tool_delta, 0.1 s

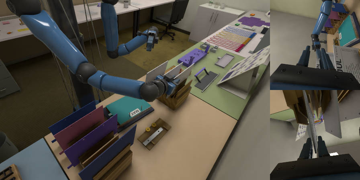R 225 449 564, 67 26 70, -71 -6 70, 21. L 104 385 792, -19 0 -98, 0 100 0, 32. Base. Camera 656, 3 68 73, 100 -5 0

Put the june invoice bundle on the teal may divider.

R500500500500500500479 B500500500
